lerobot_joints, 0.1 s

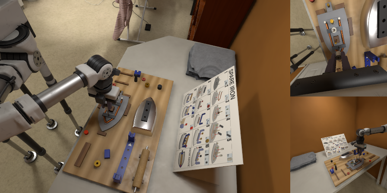R joints 72 101 -82 137 -76 88 -25, 565 -13 125, 0 0 -100, 100 0 0, 17. Torso joints 598. Base. Camera 786 -374 752, -10 59 -80, 96 27 7
{"j1.pos": 72.0, "j2.pos": 101.5, "j3.pos": -81.5, "j4.pos": 136.5, "j5.pos": -76.0, "j6.pos": 87.6, "j7.pos": -24.8, "grip.pos": 15, "t1.pos": 598.4, "forward.pos": 0.0, "left.pos": 0.0, "turn_left.pos": 0.0}

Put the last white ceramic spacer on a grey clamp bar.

{"j1.pos": 71.9, "j2.pos": 101.3, "j3.pos": -82.1, "j4.pos": 136.6, "j5.pos": -76.6, "j6.pos": 87.3, "j7.pos": -24.7, "grip.pos": 8, "t1.pos": 598.4, "forward.pos": 0.0, "left.pos": 0.0, "turn_left.pos": 0.0}
